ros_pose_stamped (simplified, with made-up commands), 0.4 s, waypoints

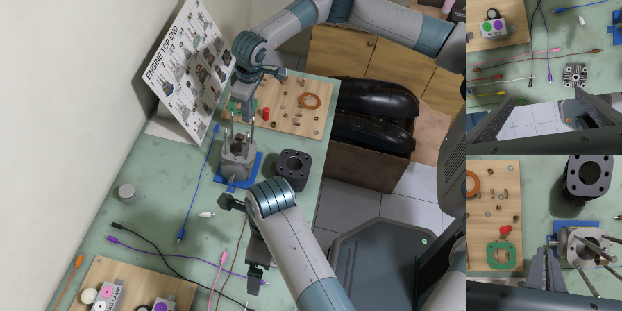R 662 -71 949, -1 0 -100, 13 99 -1, 6. L 506 379 1031, 0 0 -100, 0 -100 0, 128. Base. Camera 466 737 1924, 16 -55 -82, -96 -29 0
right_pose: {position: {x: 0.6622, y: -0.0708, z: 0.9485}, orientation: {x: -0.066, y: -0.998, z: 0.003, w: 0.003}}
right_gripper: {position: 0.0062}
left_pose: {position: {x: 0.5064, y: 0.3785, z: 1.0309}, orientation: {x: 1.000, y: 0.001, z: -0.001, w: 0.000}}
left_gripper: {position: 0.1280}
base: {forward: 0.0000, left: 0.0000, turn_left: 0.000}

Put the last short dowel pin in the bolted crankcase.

right_pose: {position: {x: 0.6585, y: -0.0085, z: 0.9478}, orientation: {x: 0.006, y: -1.000, z: -0.001, w: 0.001}}
right_gripper: {position: 0.0004}
left_pose: {position: {x: 0.5063, y: 0.3781, z: 1.0310}, orientation: {x: 1.000, y: 0.001, z: 0.000, w: 0.000}}
base: {forward: 0.0000, left: -0.0002, turn_left: 0.000}
